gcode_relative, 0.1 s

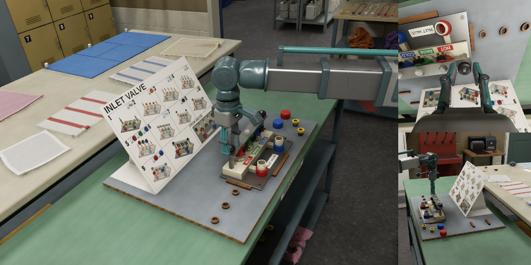R 681 227 130, 0 0 -100, 14 99 0, 35. Camera 288 939 709, 48 -69 -54, -85 -52 -9

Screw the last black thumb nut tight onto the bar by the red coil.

G91 G1 X0.0 Y0.0 Z0.0 A0.0 B0.0 C0.3 S16.4
